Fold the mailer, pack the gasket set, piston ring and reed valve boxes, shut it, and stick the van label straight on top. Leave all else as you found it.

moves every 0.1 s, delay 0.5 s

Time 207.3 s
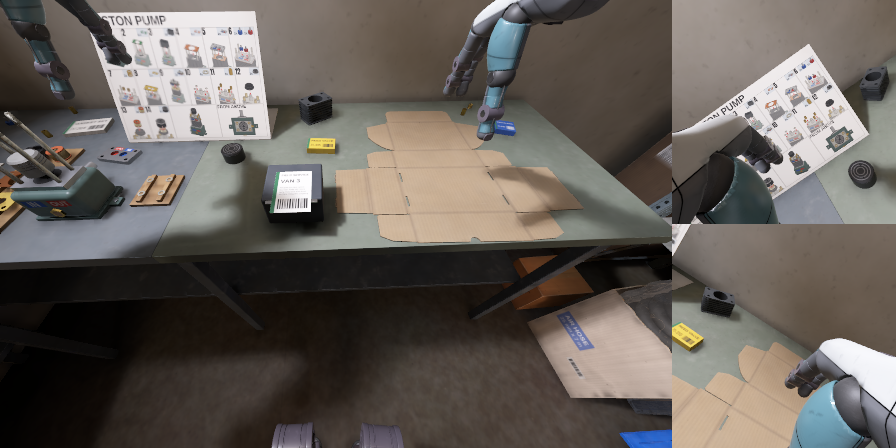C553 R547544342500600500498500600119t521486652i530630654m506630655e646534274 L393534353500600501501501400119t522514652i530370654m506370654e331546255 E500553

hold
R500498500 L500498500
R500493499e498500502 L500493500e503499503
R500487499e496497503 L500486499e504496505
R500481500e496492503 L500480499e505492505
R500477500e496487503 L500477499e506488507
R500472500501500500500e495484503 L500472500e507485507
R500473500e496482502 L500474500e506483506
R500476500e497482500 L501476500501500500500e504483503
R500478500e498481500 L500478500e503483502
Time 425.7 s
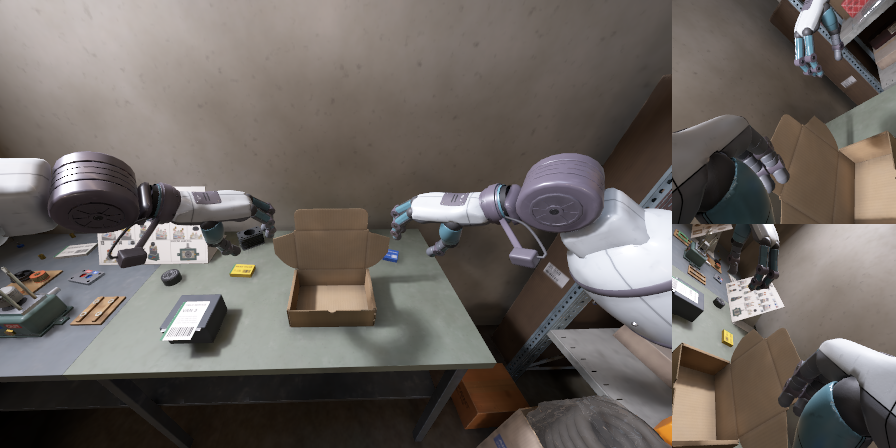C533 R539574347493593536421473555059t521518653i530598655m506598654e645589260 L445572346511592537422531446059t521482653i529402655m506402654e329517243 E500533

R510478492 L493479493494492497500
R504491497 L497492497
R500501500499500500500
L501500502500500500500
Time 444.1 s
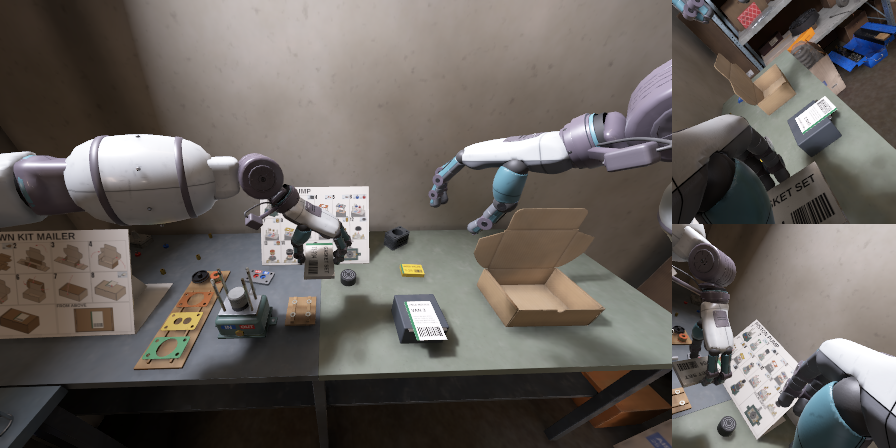C533 R549553337485597521445475579059t521518653i530598655m506598654e650577260 L489600355499599514400500497069t520492653i530402655m506402655e363531300 E500533

hold
Lt501486500
L501500501
hold
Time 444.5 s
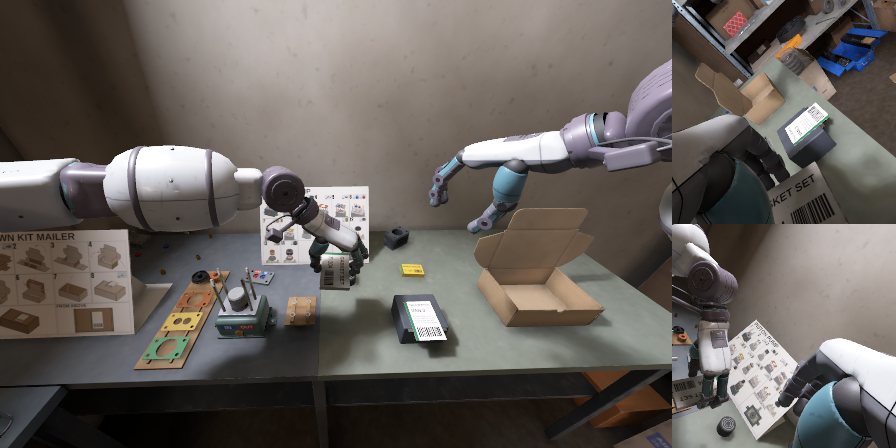C533 R549553338485597521445475579059t521518653i530598655m506598654e650577260 L494603354500599514400500501069t520492653i530402655m506402655e367532304 E500533

L500499501
hold
hold
hold
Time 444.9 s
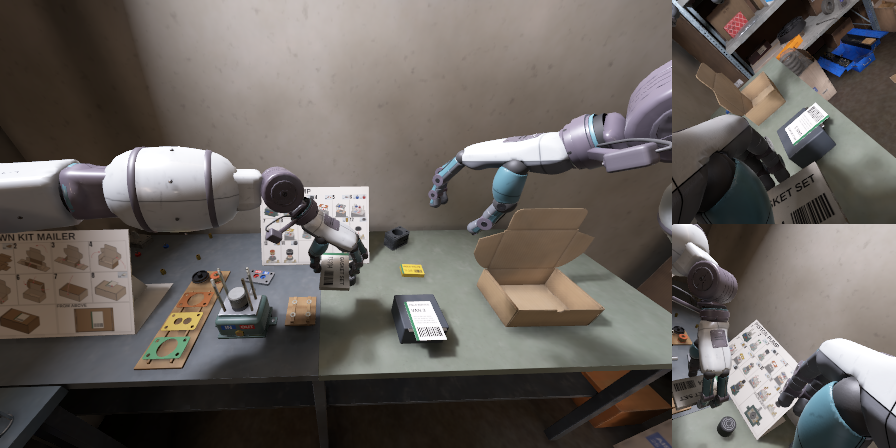C533 R549553338485597521445475579059t521518653i530598655m506598654e649577260 L494603354500599514400500501069t520492653i530402655m506402655e367533303 E500533

hold
L500500500 B500498500
B500496500
B500493500
B500491500
Lt502486500 B500488500
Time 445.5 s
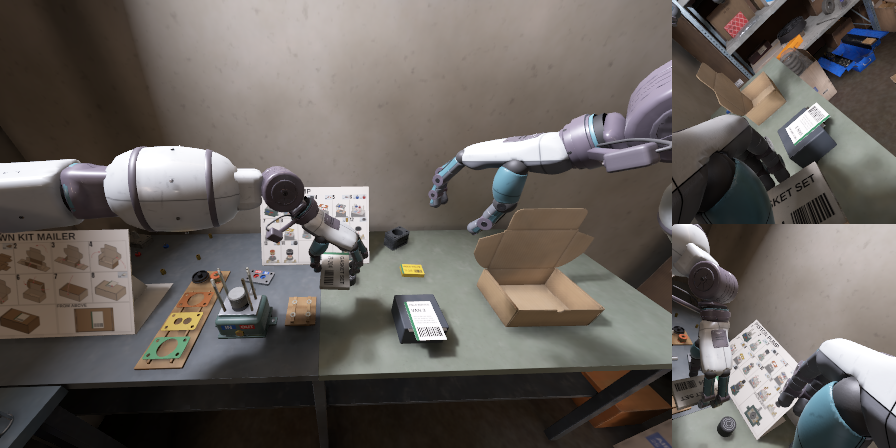C533 R549553338485597521445475579059t521518653i530598655m506598654e650577260 L494603354500599514400500501069t520492653i530402655m506402655e367533304 E500533

B500486500
B499483501
B499481501
B499479501
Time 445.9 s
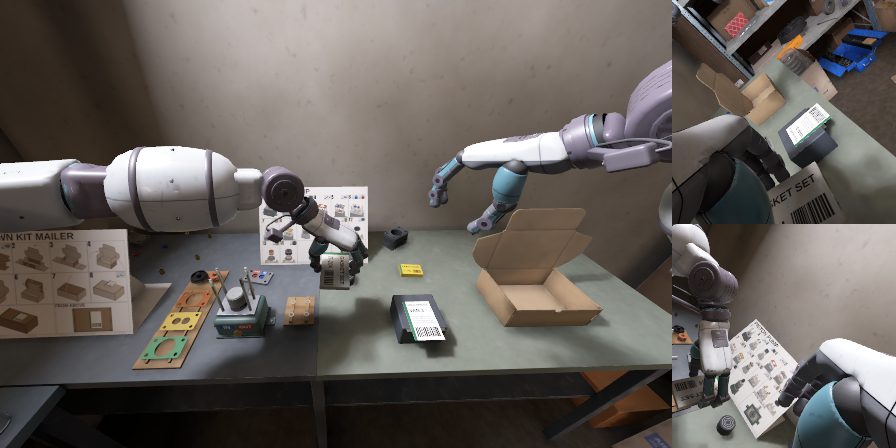C533 R549553338485597521445475579059t521518653i530598655m506598654e650577260 L494603354500599514400500501069t520492653i530402655m506402655e367533304 E500533

B500478500
B500475500
B500473500
B499471501
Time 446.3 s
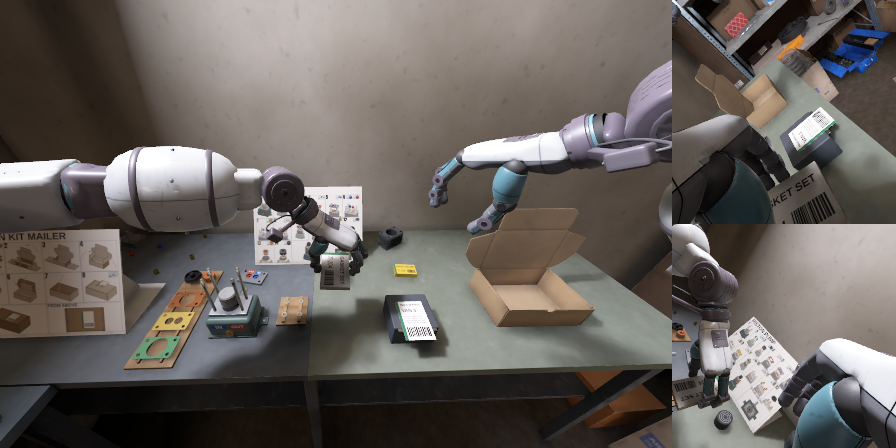C533 R549553338485597521445475579059t521518653i530598655m506598654e650577260 L494603354500599514400500501069t522492653i530402655m506402655e367533304 E500533

B499470501
B499468501
B500466500
B500464500
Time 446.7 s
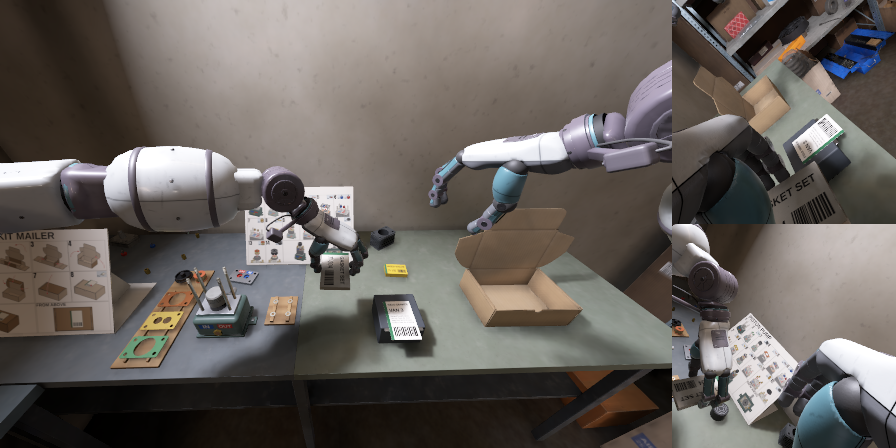C533 R549553338485597521445475579059t521518653i530598655m506598654e650577260 L494603354500599514400500501069t522492653i530402655m506402655e367533304 E500533

B500463501
B499462501
B499461501
B499460501
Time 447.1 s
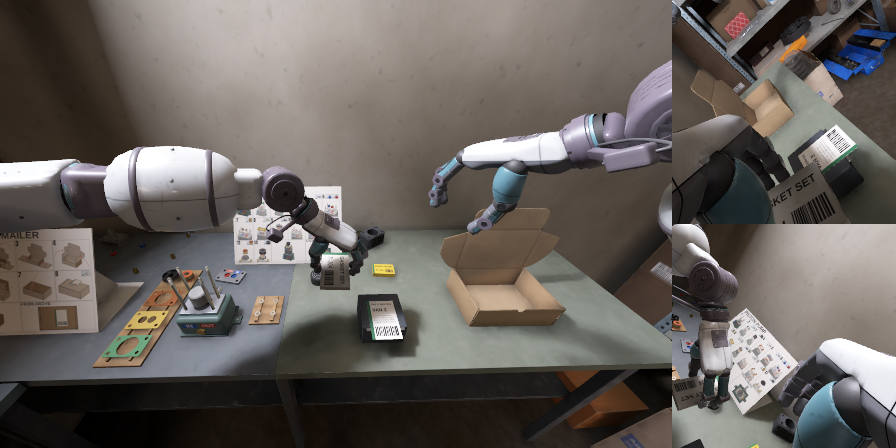C533 R549553338485597521445475579059t521518653i530598655m506598654e650577260 L494603354500599514400500501069t522492653i530402655m506402655e367533304 E500533

B499459501
B499458501
B499457500
B499457501
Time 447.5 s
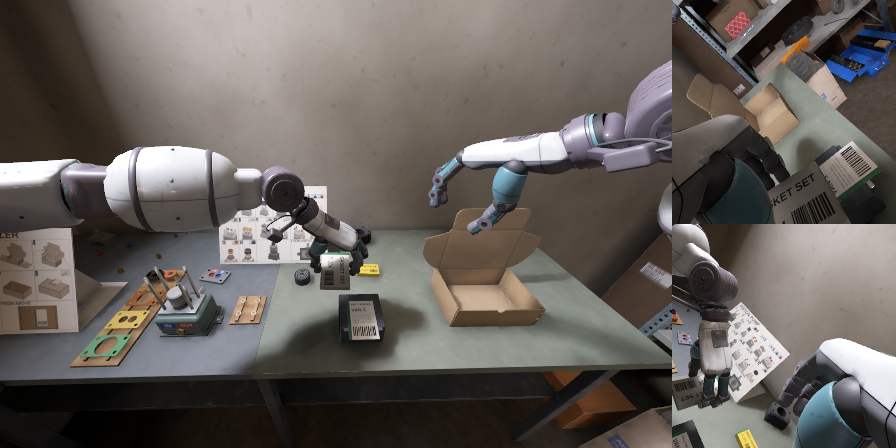C533 R549553338485597520445475579059t521518653i530598655m506598654e650577260 L494603354500599514400500501069t522492653i530402655m506402655e367533304 E500533

B499456501
Lt500486499i499508499 B499456501
B500456501
B500456501
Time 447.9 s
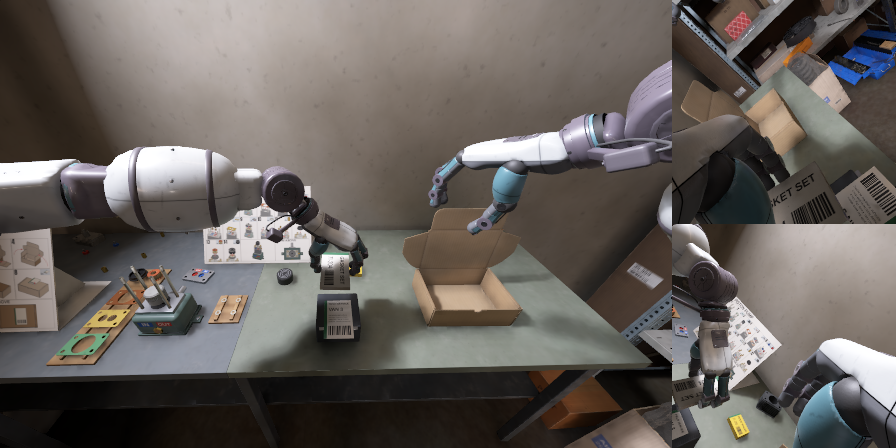C533 R549553338485597521445475579059t521518653i530598655m506598654e650577260 L494603354500599514400500501069t522492653i530402655m506402655e367533304 E500533

B499456501
B499457500
B499457501
B499457501
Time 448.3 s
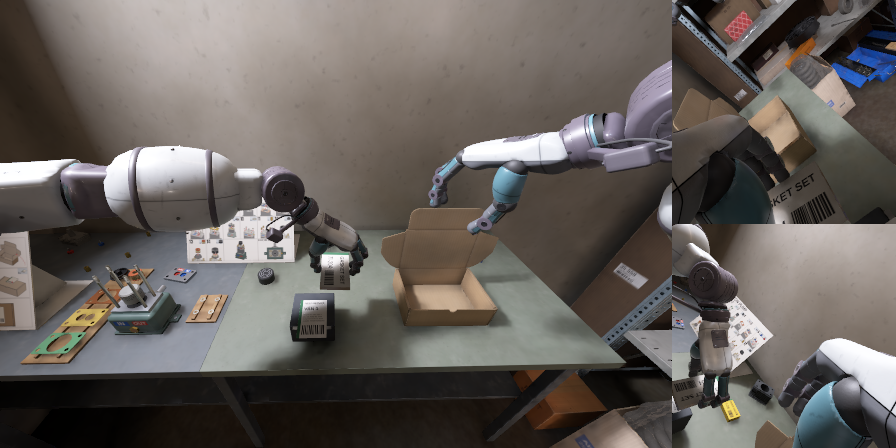C533 R549553338485597521445475579059t521518653i530598655m506598654e650577260 L494603354500599514400500501069t522491653i529402655m506402655e367533304 E500533

B499458501
B499459500
Lt499487500m501505499 B499460501
B499461501
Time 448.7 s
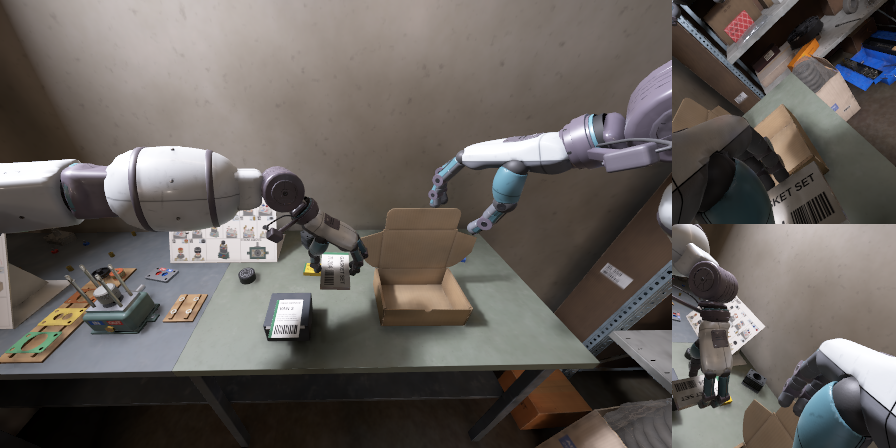C533 R549553338485597521445475579059t521518653i530598655m506598654e650577260 L494603354500599514400500501069t521491653i529402655m506402655e367533304 E500533

B500463501
B500464500
B500465501
B499466501
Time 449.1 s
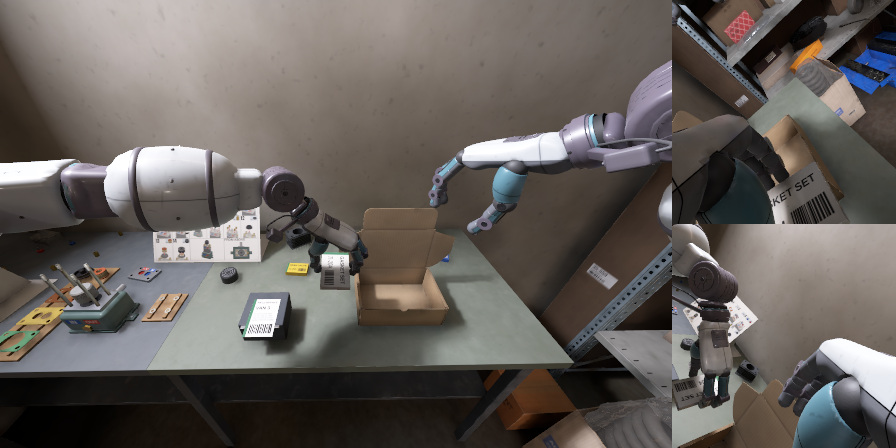C533 R549553338485597521445475579059t521518653i530598655m506598654e650577260 L494603354500599514400500501069t521491653i529402655m506402655e367533304 E500533

B499468501
B499470500
B499472500
B500474500
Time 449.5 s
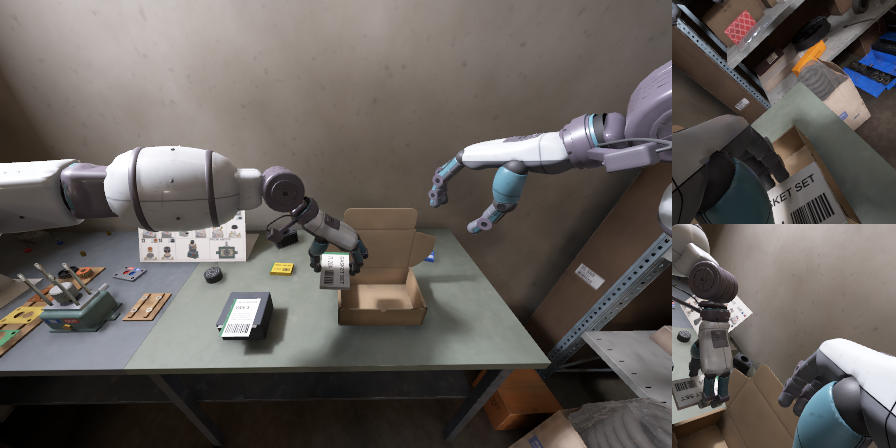C533 R549553338485597521445475579059t521518653i530598655m506598654e650577260 L494603354500599514400500501069t520492653i529402654m506402655e367533304 E500533

B500476501
B500478501
B499480501
B499482500
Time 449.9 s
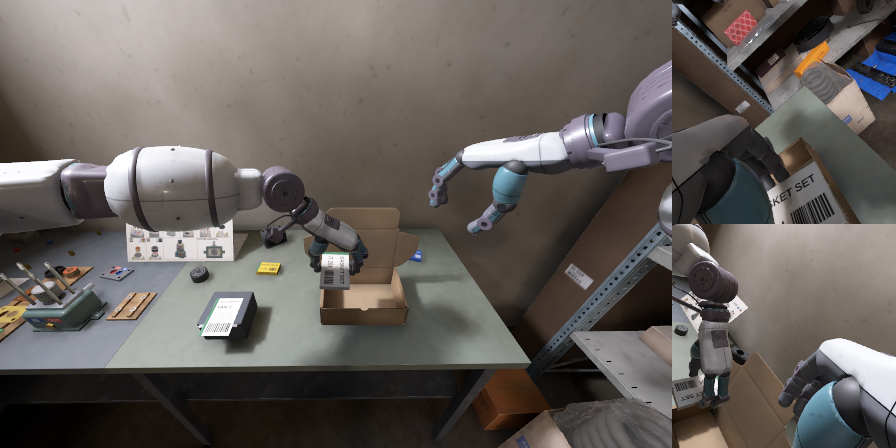C533 R549553338485597521445474579059t521518653i530598655m506598654e649577260 L494603354500599514400500501069t520492653i529402654m506402655e367533304 E500533

B500484500
Lt501486500 B500486500
B500489500
B500492500
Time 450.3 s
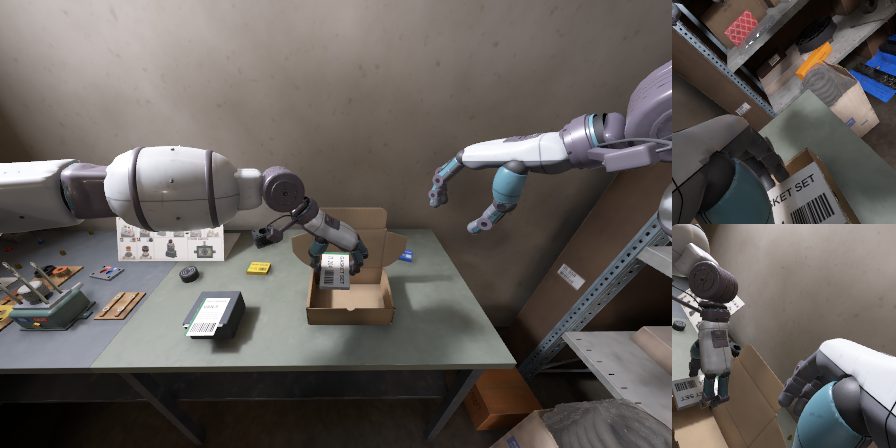C533 R549553337485597521445475579059t521518653i530598655m506598654e649577260 L494603354500599514400500501069t520492653i529402654m506402655e367533303 E500533

B500494500
hold
hold
hold
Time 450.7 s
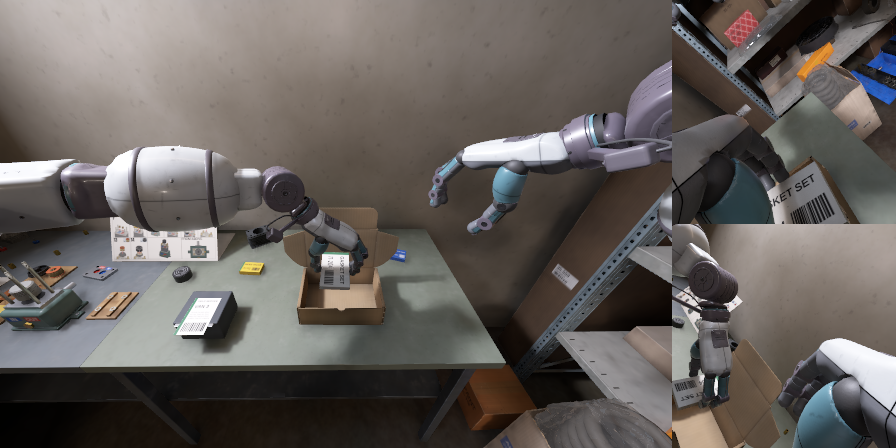C533 R548553338485597521445474579059t521518653i530598655m506598654e649577260 L494603354500599514400500501069t521492653i529402654m506402655e367533304 E500533

R504511518501496497500t500499500i500501500m500501500 L501515509499500500500
R509523536502492495500t500495500i500504500m500504500 L502531518498500499500
R513532547502490494500t500492500i500508500m500508500 L504542524497500499500e513526512
R514531549502490494500t500490500i500510500m500510500 L504540525497500499500e512523510
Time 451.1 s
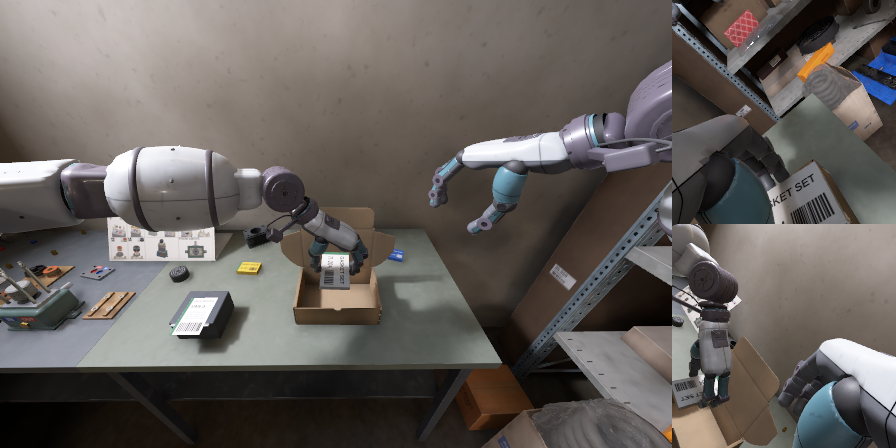C533 R549553338485597521445474579059t521518653i530598655m506598654e649577260 L494603354500599514400500501069t521492653i529402654m506402655e367533304 E500533

R513529546502490494500t500489500i500510500m500510500 L504538522498500499500e514522510
R512528544503490494500m500507500 L502538518498500499500e513524509
R512528543503490494500 L501536512
R513529545503490493500 L501535508499500500500
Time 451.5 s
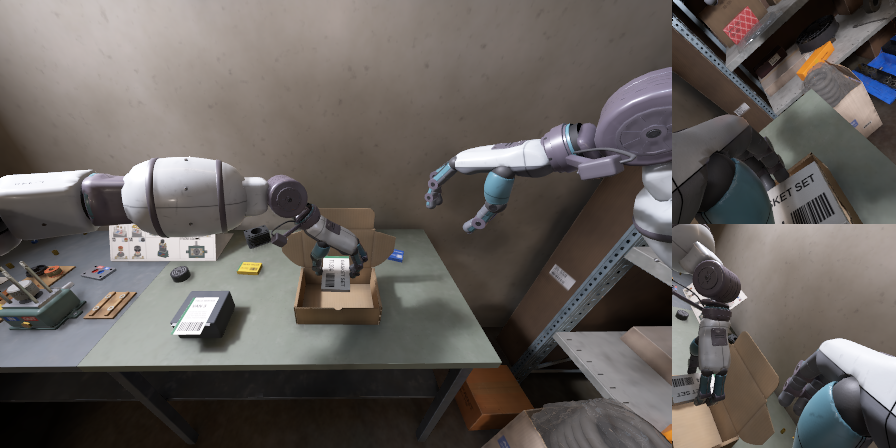C533 R552560349488597521436476574067t521514653i530602655m506602654e647581263 L495613360501599512400501501069t521492653i529402654m506402655e370539307 E500533

R512528546503490493500 L501532505499500500500
R512529545503490493500 L500532502e506517502
R512529545503490494500 L500532501499500500500e505517501
R512529544503490494500 L500529501499500500500e505515501
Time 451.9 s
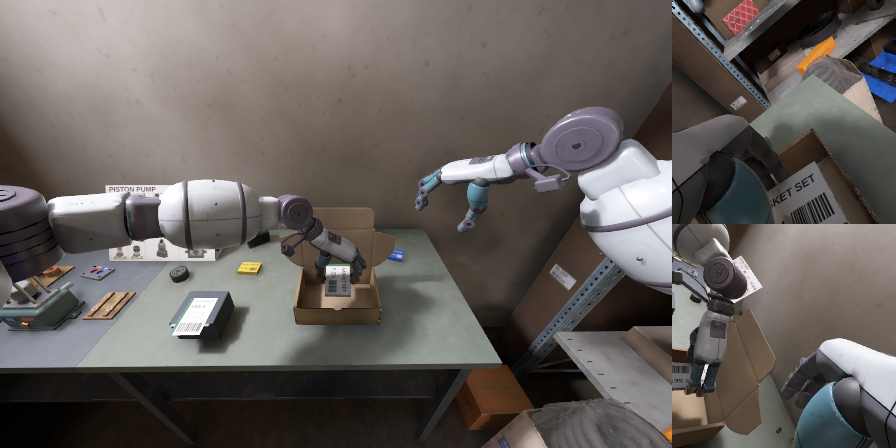C533 R557571367493597522425480563087t521504653i530611655m506612654e642586268 L496628367502600508400502501069t521492653i529402654m506402655e375549311 E500533

R511531544503491494500 L500527500e505515501
R509529541503491494500 L500519501e502508500
R505519527502494495500 L500510500
R502508510
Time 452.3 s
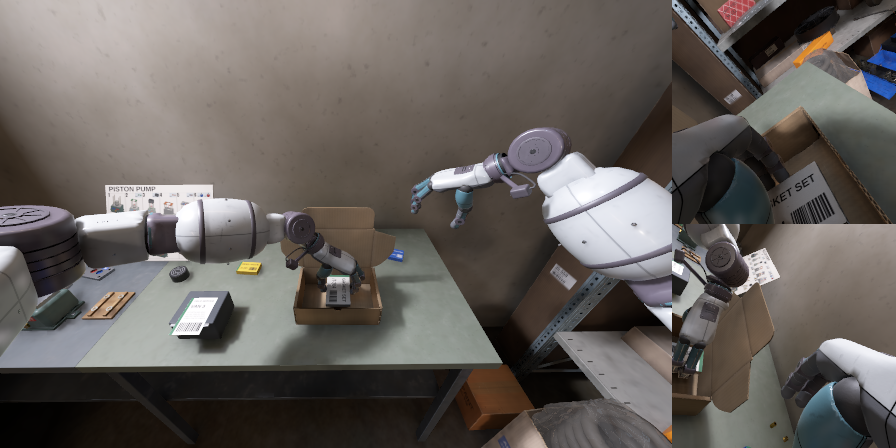C533 R562583386498597525415485551088t521503653i530612655m506612654e635589277 L497641369502600506400502501069t521492653i529402654m506402655e378556311 E500533

hold
R500499498501501500500
hold
hold
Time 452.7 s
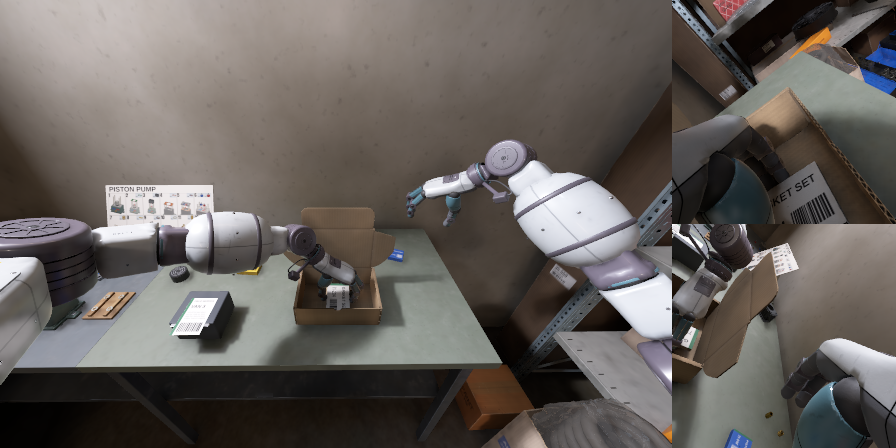C533 R565595401502596527409491539088t521503653i530612655m506612654e627590285 L496650369502600505400502501069t521492653i529402654m506402655e380561311 E500533

R499516515501497498500 Lt501493500i500504500m500503499
R497531529501493496500 L500497500t501500500i500501500m500501500
R492544535501492495500 L500482500t500501500i500499500m500499500
R488544533502493496500 L500464500502500500500m500499500
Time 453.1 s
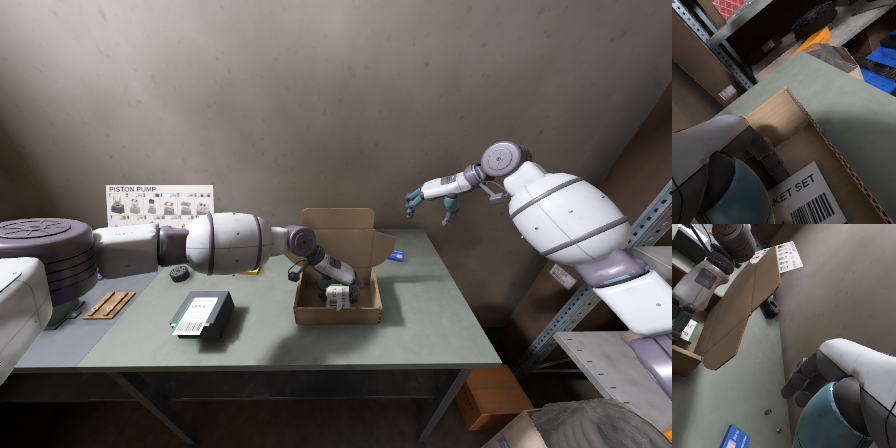C533 R566594402503596528409491540088t521503653i530612655m506612654e627590285 L496650369502600506400502501069t521492653i529402654m506402655e380561312 E500533

R485545528502494496500 L500452499503500500500t499500500i500499500m500498500e490472497
R483545525502494496500 L499452495503500500500i500499500e490471496
R481545524502495496500 L492454494503500500500t500504500i500495500m500495500e485473492
R481543523502495496500 L482457493503500500500t500507500i500487500m500489500e478476486
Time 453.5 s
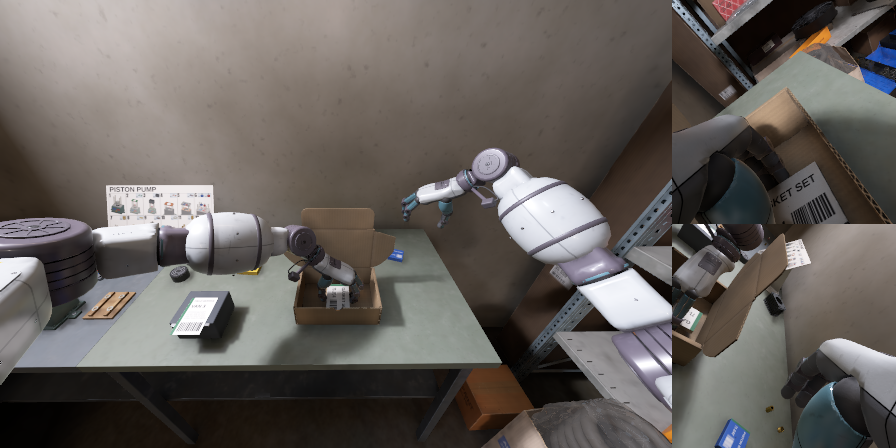C533 R565604410504595529406494533088t521503653i530612655m506612654e621592290 L496647368502600505400502501072t521494653i529402655m506401655e379560312 E500533

R488529516 L466467491503500500500t501509500i500485500m500486500e466482476
R494511507 L454474488504500499500t501510500i500486500m500486500e459488468
L446481486504500499500t501510500i500489500m500488500e455493462
L445484487504500500500t500507500i500492500m500491500e458496461
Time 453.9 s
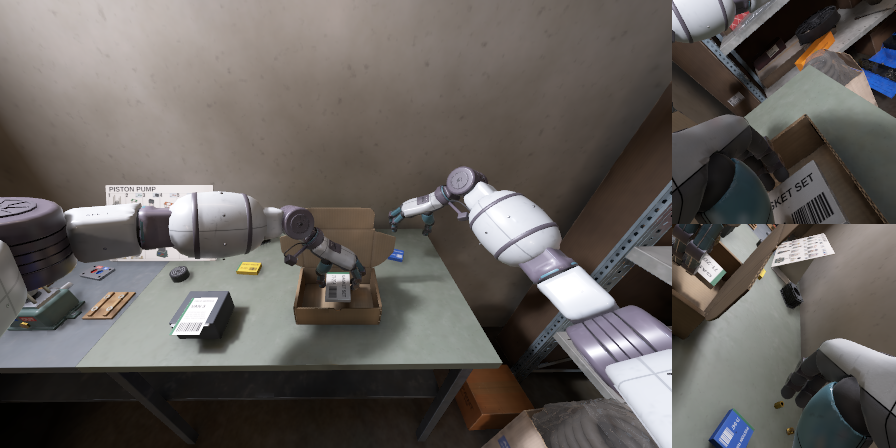C533 R558622422506595532403498525088t521503653i530612655m506612654e610596297 L496628368502599510400502501075t521495653i529399655m506399655e374549310 E500533

L444489493503500500500t500503500e463499462
L443493499503500500500t500499500e466502462
L441497503e470504464
L441500505501500501500t500497501e474505466
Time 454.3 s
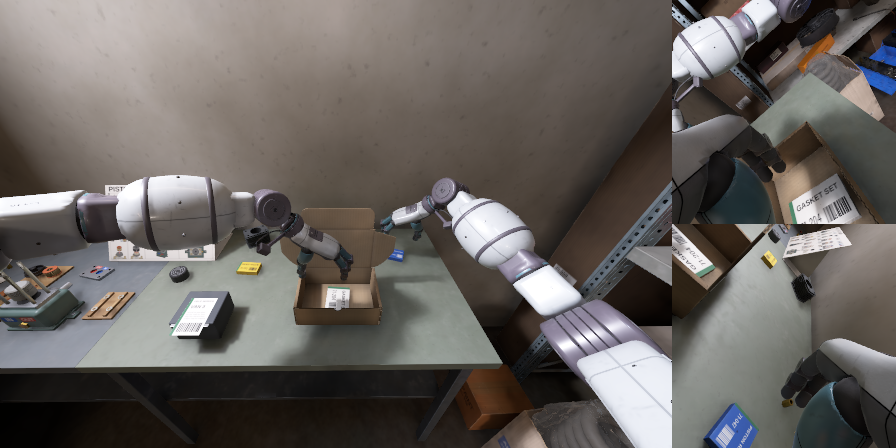C533 R555630426508594533402500522088t521503653i530612655m506612654e605597300 L479617363503599516400503501105t522507653i529381655m506382655e359543298 E500533

L441500507501500501500t500498500e478504469
L443500507502500500500e481504471
L443502508502500500500e482505471
L444502511502500500500e486504476
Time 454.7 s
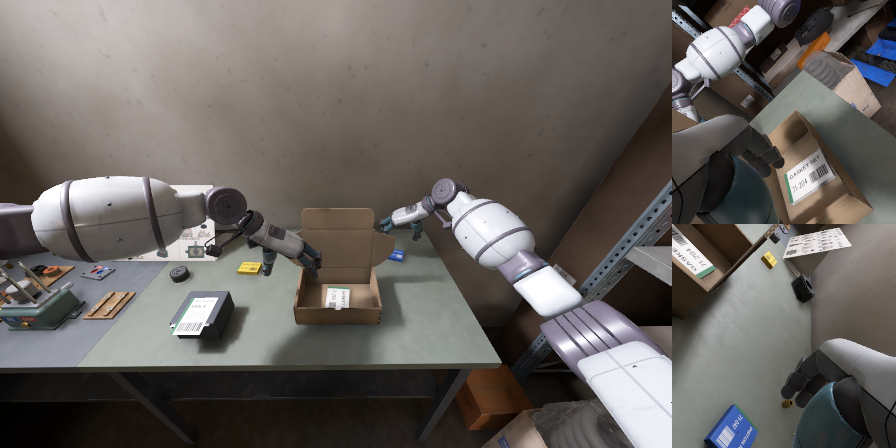C533 R555630425508594533403500522088t521503653i530612655m506612654e605597299 L456613362503598521400503501112t521510653i529377655m506377655e345543282 E500533

L448506520502501501500e494504489
L455512529503501501500e500507500
L468516541504502501500e509508516
L480521548503503501500e517511528
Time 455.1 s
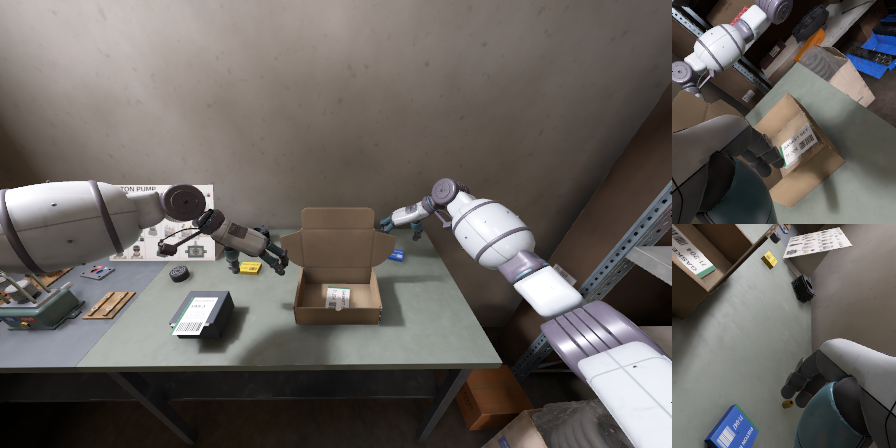C533 R555630425508594533403500522088t521503653i530612655m506612654e605597300 L433613365503597524400503501110t522507653i529377655m506377655e336545270 E500533

L492523553504503502500e524512538
L498523555504503502500e528513539
L501524554504503502500e532515541
L501521550504503501500e532515538
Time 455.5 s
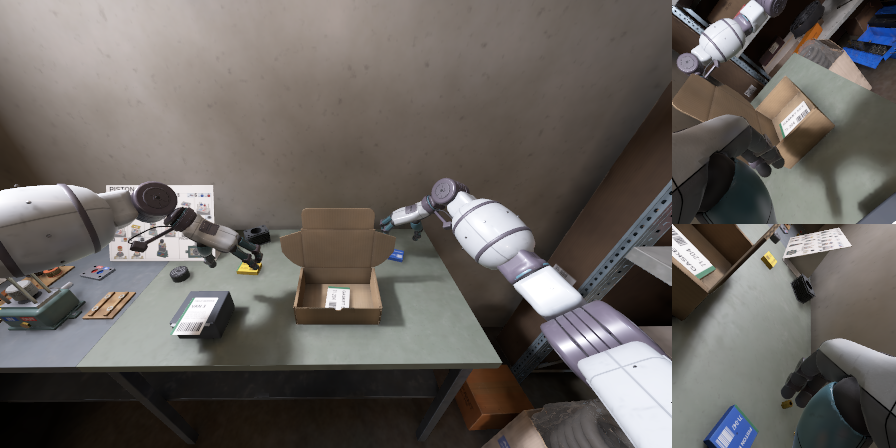C533 R555629426508594533403500522088t521503653i530612655m506612654e605597300 L414617376503596528400503503110t521508653i529377655m506377655e336548269 E500533

L501514533
hold
hold
hold
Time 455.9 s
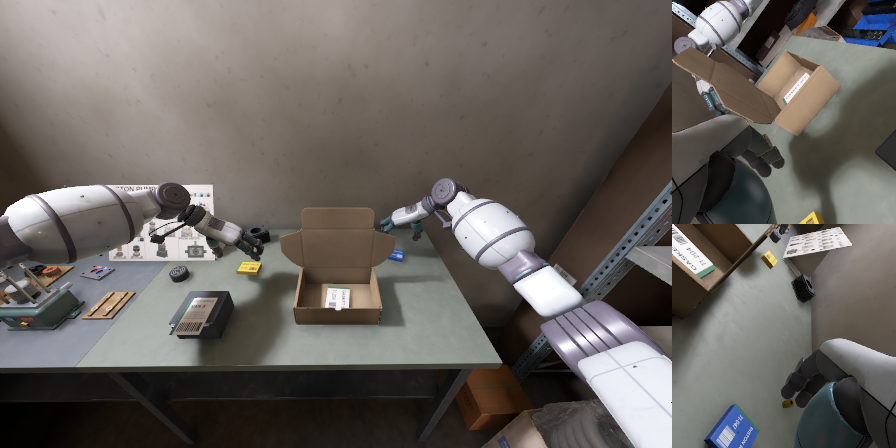C533 R555630426508594533403500522088t521503653i530612655m506612654e605597300 L412626397504595531400501508110t521508653i529377655m506377655e346554284 E500533

R500500499
hold
hold
R501501501 L500501501
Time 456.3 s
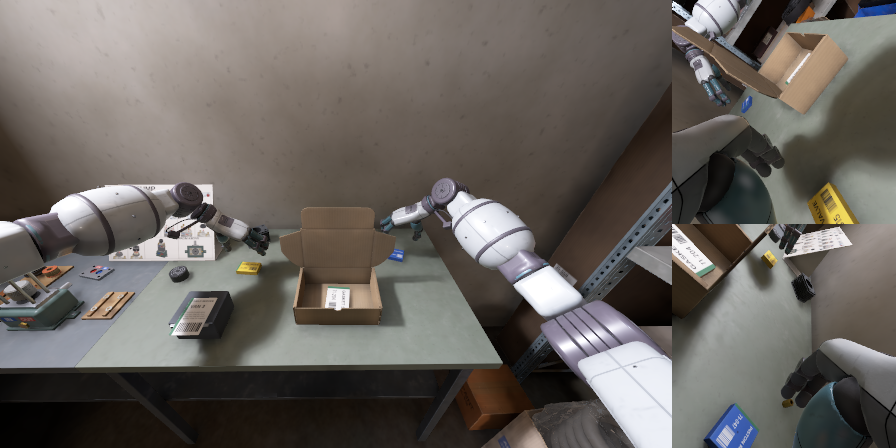C533 R555630425508594533403500522088t521503653i530612655m506612654e605597299 L412630405504594533400501510110t521508653i529377655m506377655e352556290 E500533

R501501501
hold
hold
hold
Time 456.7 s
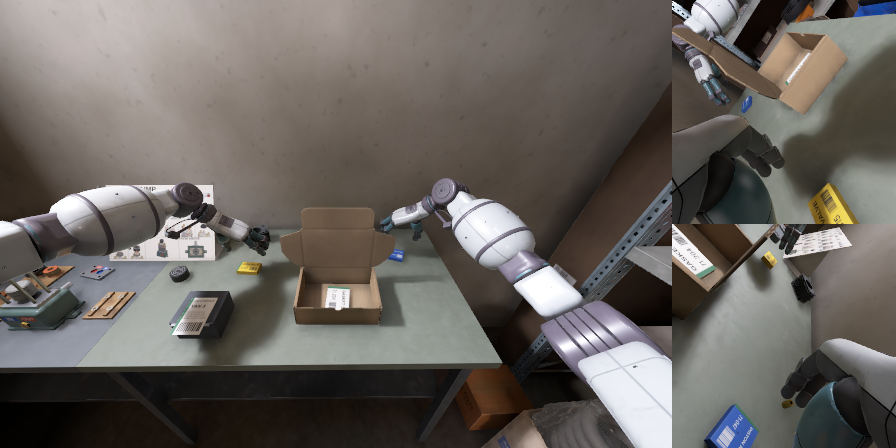C533 R555630425508594533403500522088t521503653i530612655m506612654e605597299 L412630405504594534400500510110t521508653i529377655m506377655e352556290 E500533

R498513501495503503500 L498514502494499500500
R497525501491506505500 L496527503488499499500
R497534503489507506500 L496535505487499499500
R499533504491506505500 L496532505490499499500e521513517
R499529501494504504500 L498527502e514510511
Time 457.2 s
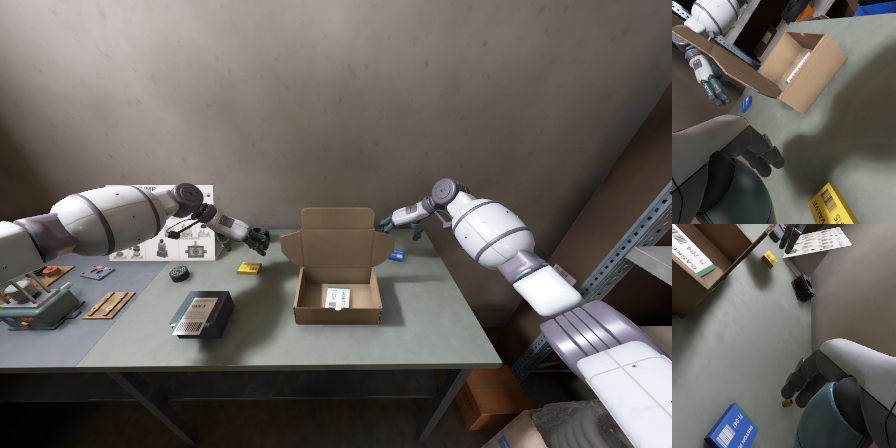C533 R555630426508594533403500522088t521503653i530612655m506612654e605597300 L412630406504594534400500510110t521508653i529377655m506377655e352556290 E500533

R500524498 L499523499498500500500
R499521498 L500521499
R499520500 L500519500
R500515501 L500514500
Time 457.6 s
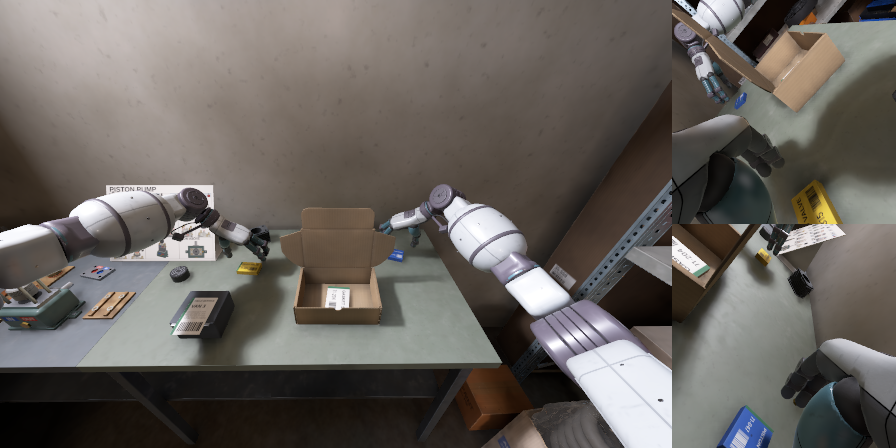C533 R554640426503598522405497530088t521503653i530612655m506612654e599599302 L410640406505598521400503508110t521508653i529377655m506377655e360562297 E500533

hold
Rt500501500
hold
Rt501501500 L500503501499500499500t501499501
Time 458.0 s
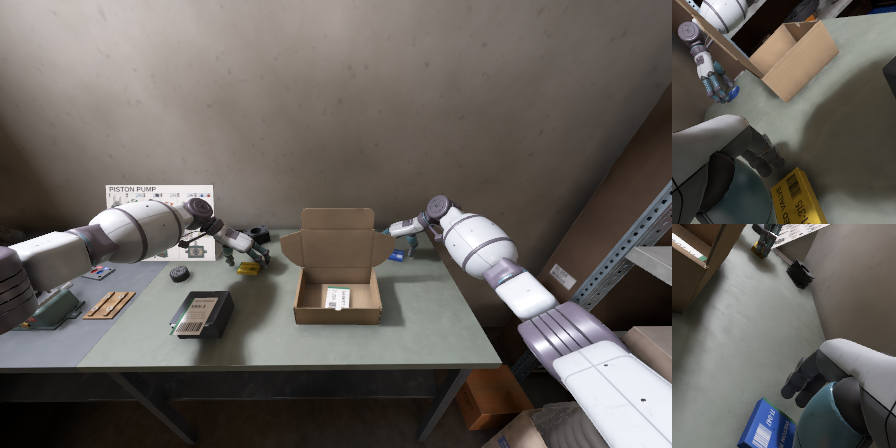C533 R554650426501598518405495532088t521503653i530612655m506612654e597602302 L410650407505598517400504508110t521508653i529377655m506377655e364567300 E500533

hold
Rt501502500
R502505501
R501504501t501502501
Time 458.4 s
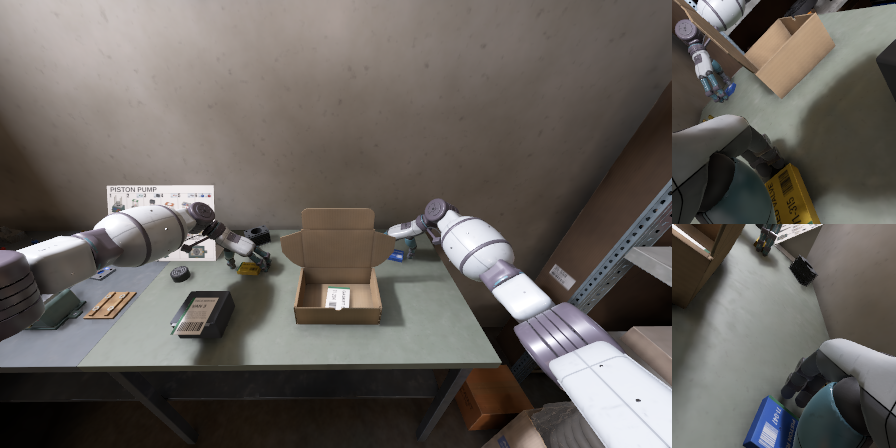C533 R554651427503598518405497532089t521503653i530612655m506612654e596602303 L410652407504598518400503508111t521508653i529377655m506377655e364567300 E500533

R501503501 Lt502499500
L499503501
hold
hold
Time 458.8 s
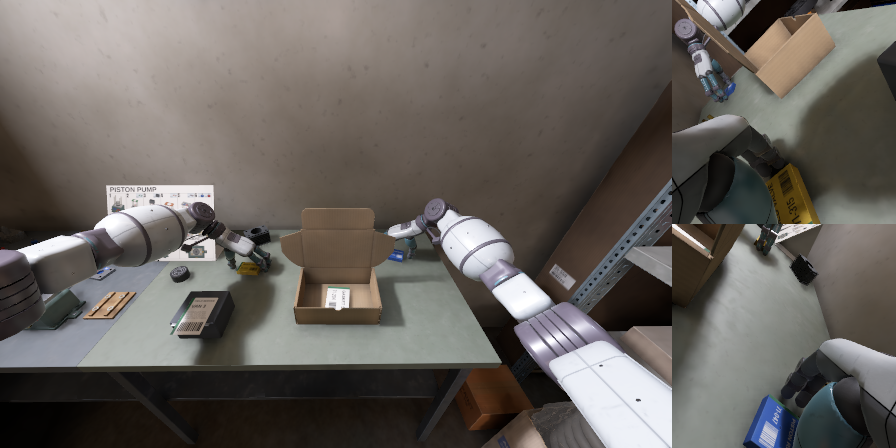C533 R554651426503598518405497532088t521503653i530612655m506612654e596602303 L410652407504598517400503508110t521507654i529377655m506377655e364567300 E500533

Rt501501500
Ri500499500m500498500 Lt501498500i500501500
Rt500504500i500496500m500495500 Lt500495500i500504500m500504500
hold
